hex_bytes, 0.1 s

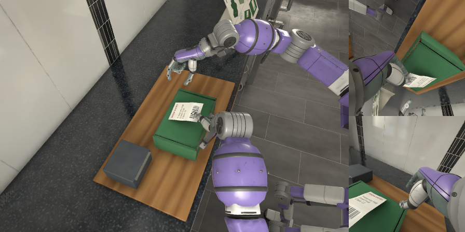R -7 568 575, -30 91 -30, -95 -24 21, 29, tips 15 17 124, 15 77 125, 6 44 74, -10 40 66. L 59 598 428, -56 30 77, -49 -87 -2, 0, tips 15 -41 124, 17 -50 125, 7 -45 63, -10 -42 56. Base. Camera 732, -3 81 59, 100 4 0

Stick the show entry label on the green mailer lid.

800800800800800800B318008008008008008008008008008008008008037E88048117FD7F8FFF800800800800800800800800800800800800800800800
